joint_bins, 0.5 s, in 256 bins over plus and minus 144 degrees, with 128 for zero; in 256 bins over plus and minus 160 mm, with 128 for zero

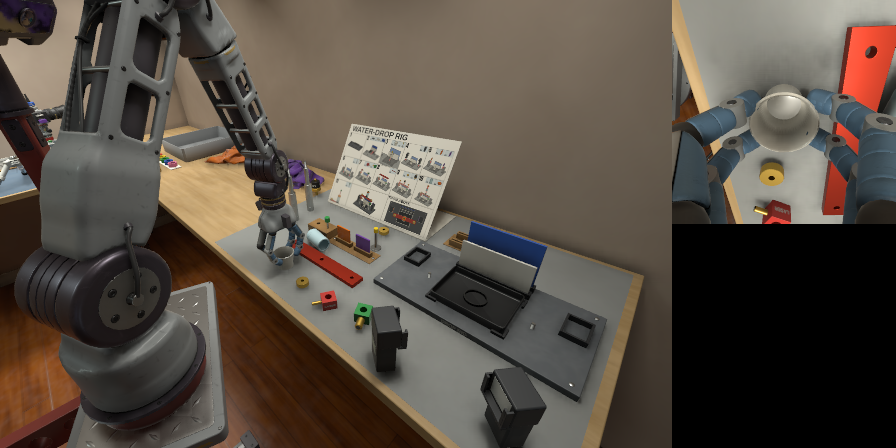R joints -45 27 132 0 21 24, 583 284 804, 0 0 -100, 93 37 0, 36, tips 19 -26 146, 18 26 146, -18 26 146, -18 -27 146. Torso joints 353. Base. Camera 489 -401 1291, 30 80 -52, 92 -38 -6

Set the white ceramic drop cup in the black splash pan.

137 124 126 128 133 119 43 128 128 128 128 128 128 128 128 128 128 128 128 128 128 128 128
